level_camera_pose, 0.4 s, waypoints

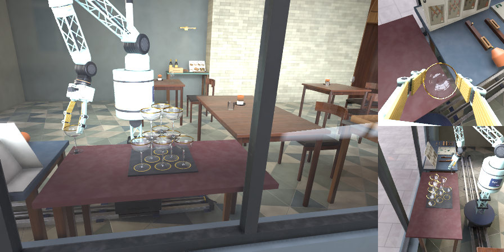R -629 432 1220, -17 92 -35, -90 0 43, 97. Base. Camera 1340, 1 31 95, 100 -3 0
R343608555483592465410500543097 B500500500

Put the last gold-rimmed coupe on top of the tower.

R357576550487592463406500534087
